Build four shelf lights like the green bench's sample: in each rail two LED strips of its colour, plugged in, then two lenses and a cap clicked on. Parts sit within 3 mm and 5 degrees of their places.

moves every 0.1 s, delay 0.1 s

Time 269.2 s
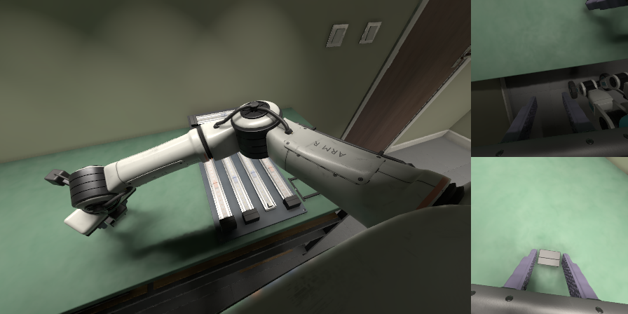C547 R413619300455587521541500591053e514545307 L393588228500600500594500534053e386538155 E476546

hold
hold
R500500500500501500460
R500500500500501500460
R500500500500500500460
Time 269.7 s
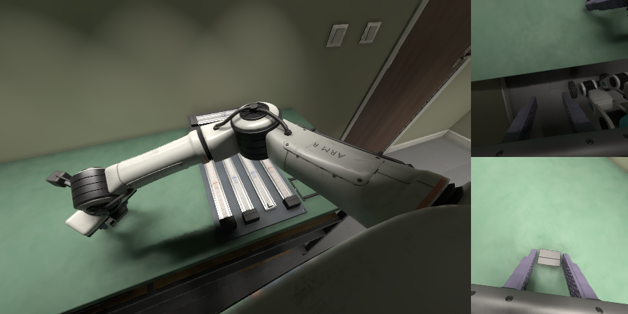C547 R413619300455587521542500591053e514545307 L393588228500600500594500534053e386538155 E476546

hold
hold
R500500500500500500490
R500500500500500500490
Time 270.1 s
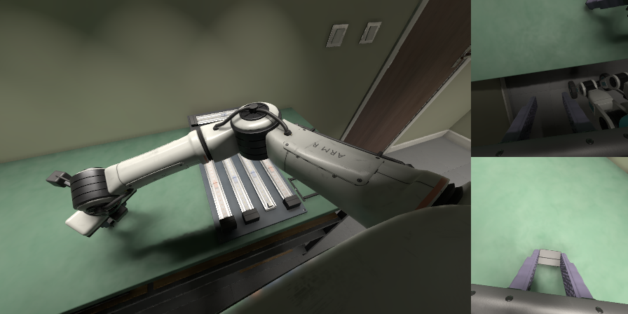C547 R413619300455587521542500591043e514545307 L393588228500600500594500534053e386538155 E476546

R500500500500500500490
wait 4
R500492500
R501483500
R506472500500496500500
R514464499500491500500
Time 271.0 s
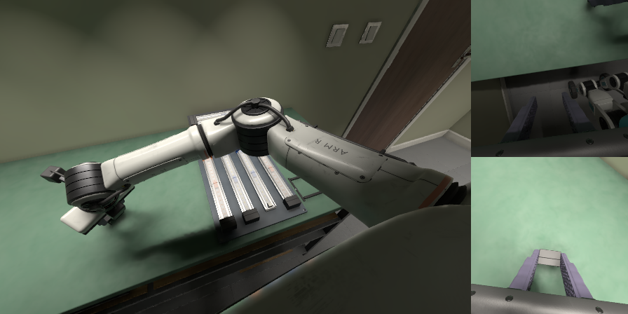C547 R414614300454587521541500591043e514543307 L394588228500600500594500534053e386538155 E476546

R529467499499483500500e534478523
R542475498499476499500e549484527
R551485498500470499500e558494526
R556494497500467499500e562501521
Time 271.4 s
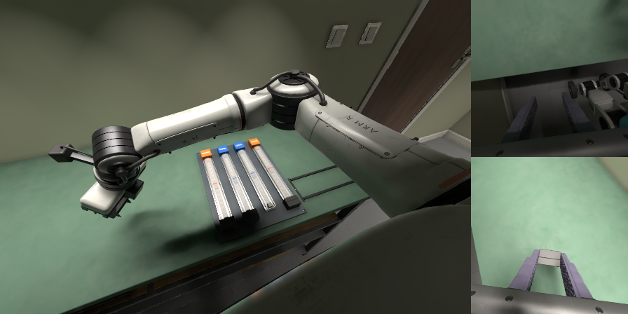C547 R428602299450586507514500599043e529536317 L393589228500600500594500534053e386539155 E476546

R557499497499466500500e562505515
R558501497499466499500e559508509
R559501497499466499500
R560501498499466499500
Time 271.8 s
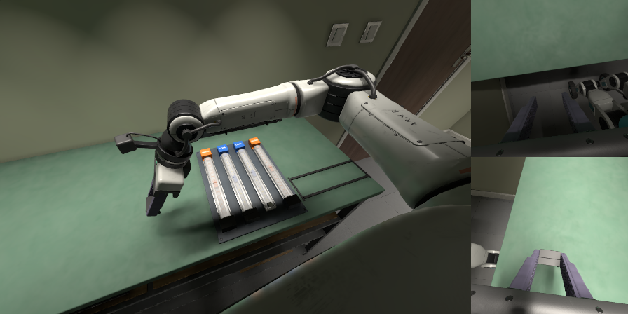C547 R453600299453587483464499593043e555536324 L393587228500600500594500534053e386538155 E476546

R561501498500466499500
R561501498500466499500
R562501498499466499500
R562501499499465499500
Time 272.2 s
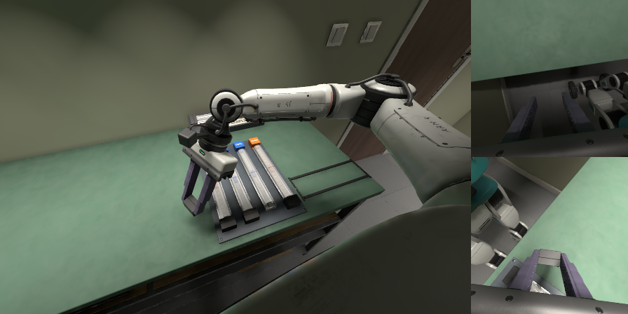C547 R479599298467587462423499564043e574540323 L393587228500600500594500534053e386538155 E476546

R562502500500465499500e523498494
R563502501500466499500
R563502501500466499500
R563504502499466499500
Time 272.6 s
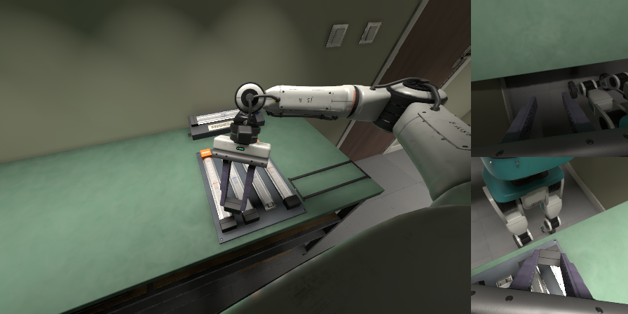C547 R506600299490587451402499518043e586541320 L394588228500600500594500534053e386538155 E476546

R561509503500467498500
R556515503500470498500
R540522502500478499500
R522525501500488499500e505505497
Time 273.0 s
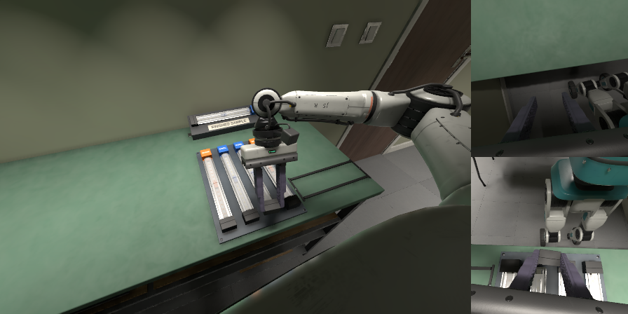C547 R531605300513587452404499473043e594542317 L393588228500600500594500534053e386538155 E476546

R509519501500495499500
R502511501
R500506500
hold
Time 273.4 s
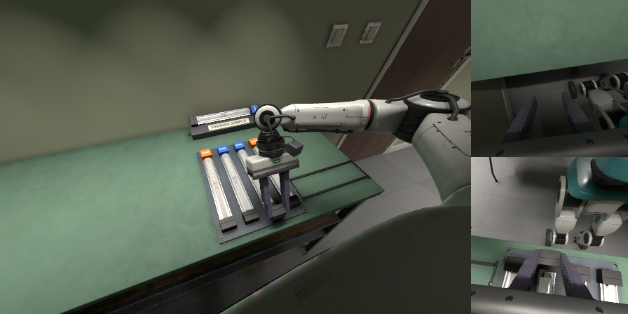C547 R534612300517586453406500466043e596544316 L393588228500600500594500534053e386538155 E476546

hold
hold
R499504500
R499509501
R500510501
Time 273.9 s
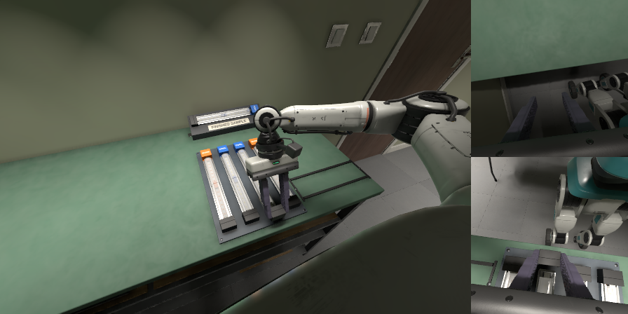C547 R534614300517587453406500466043e595544316 L393588228500600500594500534053e386538155 E476546

R500509501
R499506502
R498503504
R498502507
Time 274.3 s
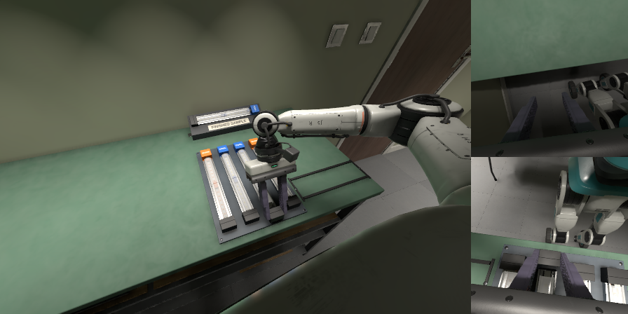C547 R534617301517587453406500466043e595546316 L393588228500600500594500534053e386538155 E476546

R497501509
R497500510501500500500
R496500511502500500500
R496501511502500501500
